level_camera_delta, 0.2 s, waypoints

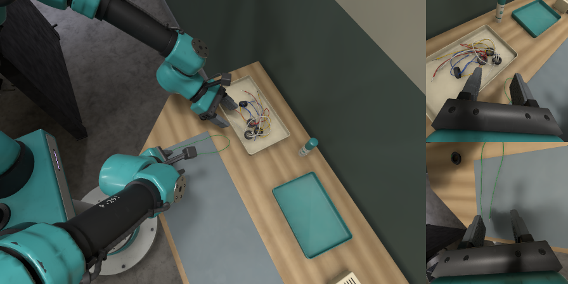R -118 606 177, 26 88 39, 56 19 -81, 50. L 37 607 330, 74 59 -34, -41 -1 -91, 56. Camera 686, -1 93 37, 100 1 0

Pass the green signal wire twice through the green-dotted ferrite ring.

R503500520488504504500 L470496516498493497500
